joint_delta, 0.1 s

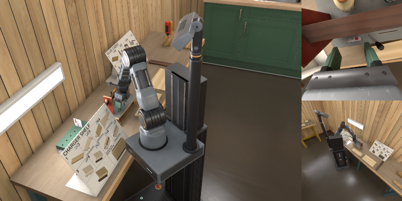R joints 101 26 121 17 25 127, 6 -411 146, 9 -18 -98, -88 -47 0, 60. Torso joints 561. Base. Camera 709 927 1305, -45 -65 -61, -80 60 -5

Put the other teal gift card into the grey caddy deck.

R502486510503508477508 B500500500
